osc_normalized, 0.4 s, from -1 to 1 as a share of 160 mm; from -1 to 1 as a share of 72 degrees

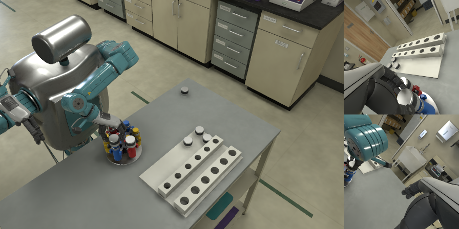R 299 -314 322, 0 0 -100, 100 -1 0, 96, tips 15 -12 123, 21 106 124, 4 106 125. L 438 -92 165, 0 1 -100, -69 -72 -1, 32, tips 15 -23 124, 21 -70 125, 4 -70 125. Base. Camera 1035 -568 1016, -40 59 -70, 83 56 1

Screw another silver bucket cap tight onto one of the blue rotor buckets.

[0.000, 0.000, 0.000, 0.000, 0.000, 0.000, -1.00, 0.000, 0.000, 0.000, 0.000, 0.000, 0.000, 0.000, 0.000, 0.000, -0.001, 0.000, -0.113, 0.003, 0.000, 0.000, 0.65, 0.000, 0.000, 0.000, 0.000, 0.000, 0.000, 0.000, 0.000, 0.000, 0.000, 0.000, 0.000]
